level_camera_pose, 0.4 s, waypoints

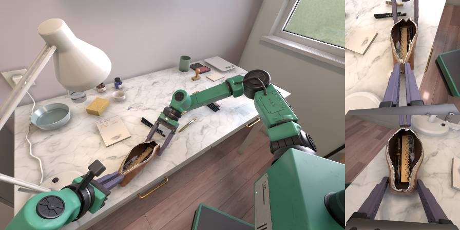R -37 523 357, -46 61 -64, -81 0 58, 62. L -133 476 213, 26 71 65, 88 11 -47, 9. Camera 539, 5 68 73, 100 -8 0
R491631339454561436419500558062 L467619303526571565588511453009

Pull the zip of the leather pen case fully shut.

R491631342453563438420500560051 L469615307523575562588512453000
